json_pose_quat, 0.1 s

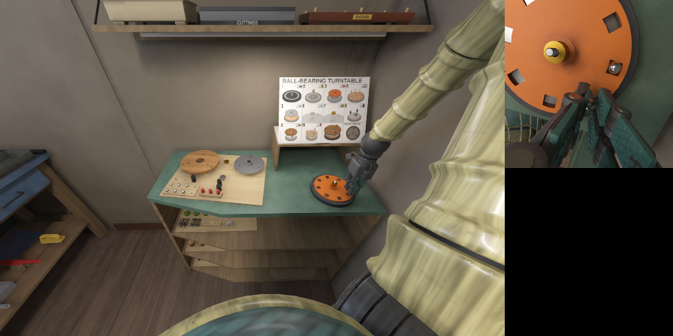R 401 -670 67, 0 1 -100, -42 -91 -1, 11. Camera 126 -40 614, 69 -36 -63, -46 -89 0
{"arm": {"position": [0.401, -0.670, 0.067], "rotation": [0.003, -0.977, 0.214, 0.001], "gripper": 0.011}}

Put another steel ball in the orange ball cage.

{"arm": {"position": [0.401, -0.669, 0.057], "rotation": [0.003, -0.977, 0.214, 0.000], "gripper": 0.000}}
